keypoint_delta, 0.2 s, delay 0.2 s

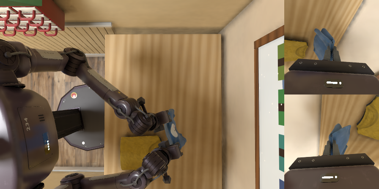R 121 1025 -187, 47 87 16, -82 50 -27, 6. L 83 1025 -73, 52 86 4, 80 -49 35, 7. Base. Camera 2092, -2 100 3, 100 2 0

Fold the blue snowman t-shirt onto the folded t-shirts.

R499500500497501499504497502 L499499500497502498504497502 B502520383
